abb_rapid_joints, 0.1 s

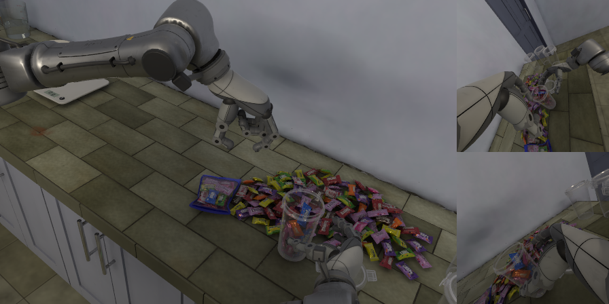R joints 24 31 -28 95 12 -30 104, 766 -183 120, 48 80 -38, 86 -51 0, 94, tips 10 -4 134, 25 106 135, 7 106 135, -11 106 131. L joints 77 34 -54 93 73 -71 17, 707 -29 288, 0 0 -100, -58 82 0, 19, tips 16 -26 122, 18 -76 124, 7 -47 80, -11 -44 71. Torso joints 688. Camera 222 -321 697, 67 45 -60, 59 -80 6
T_ROB_R: MoveAbsJ [23.7,30.8,-27.7,94.7,12.1,-30.4,103.6], vmax, fine, tool0;
T_ROB_R: g_MoveTo 93.6;
T_ROB_R: Set_thumb [9.7,-3.9,133.7];
T_ROB_R: Set_index [25.4,106.0,135.5];
T_ROB_R: Set_middle [6.9,105.8,135.5];
T_ROB_R: Set_ring [-11.2,105.8,131.4];
T_ROB_L: MoveAbsJ [77.0,34.0,-53.7,93.0,73.2,-70.7,16.5], vmax, fine, tool0;
T_ROB_L: g_MoveTo 19.0;
T_ROB_L: Set_thumb [15.7,-26.1,122.1];
T_ROB_L: Set_index [17.6,-75.6,123.7];
T_ROB_L: Set_middle [6.8,-47.0,80.3];
T_ROB_L: Set_ring [-11.1,-43.5,71.1];
Set_torso [688.4];

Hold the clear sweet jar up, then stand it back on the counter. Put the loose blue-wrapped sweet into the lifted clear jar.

T_ROB_R: MoveAbsJ [21.3,37.4,-26.4,101.1,16.8,-31.5,103.9], vmax, fine, tool0;
T_ROB_R: g_MoveTo 93.8;
T_ROB_R: Set_thumb [10.1,-3.9,133.8];
T_ROB_R: Set_index [25.3,106.0,135.5];
T_ROB_R: Set_middle [6.9,106.4,135.4];
T_ROB_R: Set_ring [-11.2,106.0,131.3];
T_ROB_L: MoveAbsJ [77.0,33.9,-53.7,92.9,73.2,-70.7,16.5], vmax, fine, tool0;
T_ROB_L: g_MoveTo 19.1;
T_ROB_L: Set_thumb [15.8,-26.0,122.1];
T_ROB_L: Set_middle [6.8,-47.0,80.4];
T_ROB_L: Set_ring [-11.2,-43.1,70.5];
